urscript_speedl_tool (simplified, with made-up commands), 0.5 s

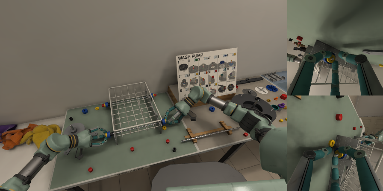R 134 668 476, -71 60 -36, -69 -70 18, 21, tips 0 -18 146, 17 9 146, -16 9 147. L -234 668 384, 64 59 50, -75 64 20, 22, tips 0 19 147, 17 -9 146, -17 -9 147. Base. Camera 1571, -1 69 72, 100 2 0

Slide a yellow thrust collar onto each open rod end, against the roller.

right: speedl(in_tool([0.000, -0.001, -0.001, 0.00, 0.00, 0.00]), a=5)
right: rq_move(186)
right: set_thumb([0.000, -0.016, 0.000])
right: set_index([0.012, 0.008, 0.000])
right: set_middle([-0.017, 0.011, -0.002])
left: speedl(in_tool([0.000, 0.000, -0.003, 0.00, 0.00, 0.00]), a=5)
left: rq_move(197)
left: set_thumb([0.000, 0.014, 0.000])
left: set_index([0.016, -0.009, 0.002])
left: set_middle([-0.016, -0.011, 0.000])
set_base([0.000, 0.000, 0.000])
